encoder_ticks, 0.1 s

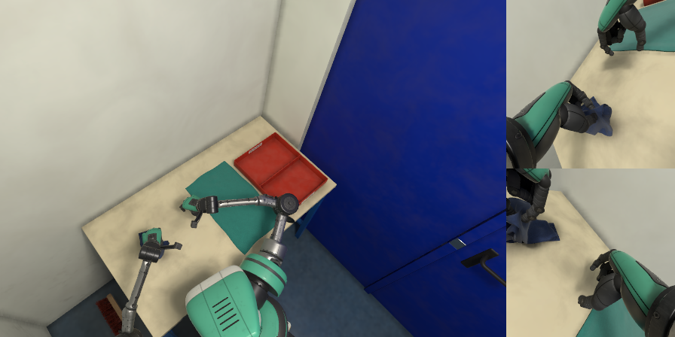R joints -28 100 66 124 80 -72 44, 526 -280 105, 3 0 -100, 100 4 3, 39, tips 14 9 124, 15 84 125, 7 43 74, -10 40 66, -21 39 59. L joints 100 14 -59 95 64 -85 27, 550 -98 115, 1 -2 -100, -70 71 -3, 0, tips 15 -39 123, 18 -56 124, 7 -45 62, -10 -43 56, -22 -42 51. Torso joints 104. Base. Camera 72 154 1481, 21 -50 -84, -85 -52 9
1734,3188,2795,3462,2961,1225,2549,39,14,9,124,15,84,125,7,43,74,-10,40,66,-21,39,59,3187,2203,1376,3127,2775,1078,2360,0,15,-39,123,18,-56,124,7,-45,62,-10,-43,56,-22,-42,51,104,0,0,2048

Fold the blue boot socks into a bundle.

1734,3188,2795,3463,2960,1225,2550,39,15,9,124,15,84,125,7,43,74,-10,41,66,-21,39,59,3169,2221,1347,3218,2709,1033,2515,0,18,-56,116,20,-40,117,7,-45,62,-10,-44,55,-21,-42,51,104,0,0,2048
